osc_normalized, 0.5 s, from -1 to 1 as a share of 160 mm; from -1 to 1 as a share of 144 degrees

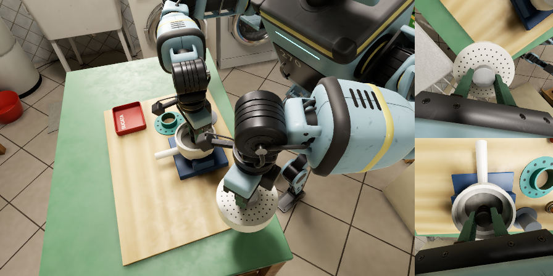R 538 11 946, 1 -1 -100, -9 -100 1, 28. L 569 265 1047, 0 0 -100, -93 -36 0, 42. Base. Camera 752 424 1536, -32 -52 -80, -83 56 -4

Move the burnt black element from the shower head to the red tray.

[0.002, -0.004, 0.056, 0.000, 0.000, 0.000, 0.65, 0.000, 0.000, 0.000, 0.000, 0.000, 0.000, 0.42, 0.000, 0.000, 0.000]
